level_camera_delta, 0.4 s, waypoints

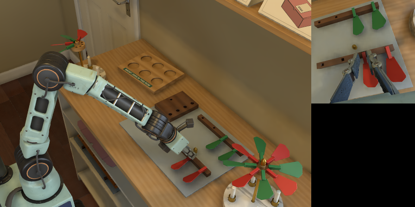R 108 1091 949, 44 84 31, 57 0 -82, 22. Base. Camera 2019, -1 67 75, 100 2 0

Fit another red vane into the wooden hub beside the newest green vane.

R500514500501500501500 B500500500
